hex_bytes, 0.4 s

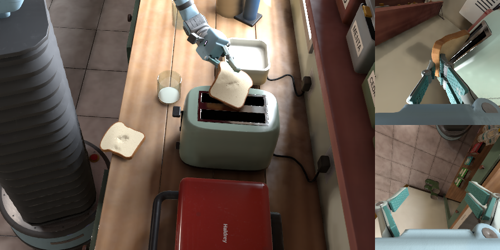R -540 782 306, 0 100 0, 95 0 30, 120. L 159 829 796, 42 -12 -90, -47 82 -33, 7. Camera 1059, 4 81 59, 100 -4 0

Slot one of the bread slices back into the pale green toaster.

8008008008008008000008457E38269A07543F2EDD
